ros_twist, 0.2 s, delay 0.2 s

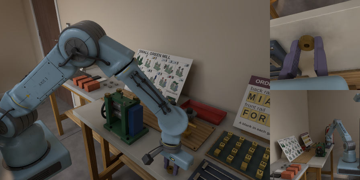R 382 -442 875, 0 0 -100, 0 100 0, 25. Base. Camera 0 -670 1369, 64 64 -42, 71 -71 -1

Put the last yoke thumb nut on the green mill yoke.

twist: {linear: {x: 0.003, y: 0.104, z: 0.217}, angular: {x: -0.01, y: -0.01, z: 1.11}}
gripper: {position: 0.000}
cmd_vel: {linear: {x: 0.000, y: 0.000}, angular: {z: 0.00}}
